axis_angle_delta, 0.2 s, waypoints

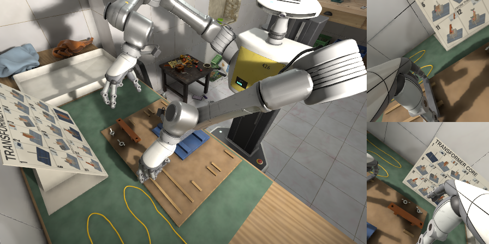R 654 -209 179, 0 0 -100, 100 4 0, 104, tips 9 -9 133, 26 111 135, 7 111 135, -11 44 71. L 713 26 31, 1 -1 -100, -100 -9 -1, 68, tips 9 9 133, 16 -104 135, 7 -47 80, -11 -43 71. Base. Camera 844 303 602, -46 -49 -74, -75 66 3

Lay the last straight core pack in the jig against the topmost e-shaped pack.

right position: -0.1 0.0 0.0; rotation: 0.43 -0.34 0.84 0.5; thumb: 0.0 0.0 0.0; index: 0.0 0.0 0.0; middle: 0.0 0.0 0.0; ring: 0.0 0.0 0.0
left position: -0.1 0.0 0.0; rotation: 0.95 0.10 -0.30 0.7; gripper: 5.1; thumb: 0.0 -0.9 0.2; index: 0.0 0.8 0.2; middle: 0.0 0.0 -0.3; ring: 0.0 0.0 -0.3
base: -0.1 0.1 0.0
